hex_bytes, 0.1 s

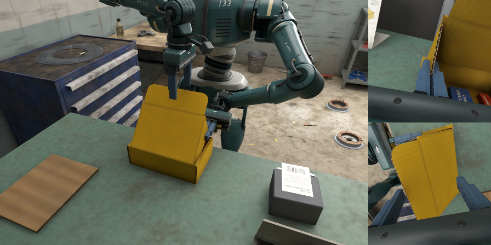R -12 319 674, 0 100 0, -40 -1 -91, 88. L 65 476 653, -39 9 -92, -92 0 39, 2. Base. Camera 592, 0 55 84, 100 0 0

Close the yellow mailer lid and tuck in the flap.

7FB7F88AB800800800340800800800800800800FF6800800800
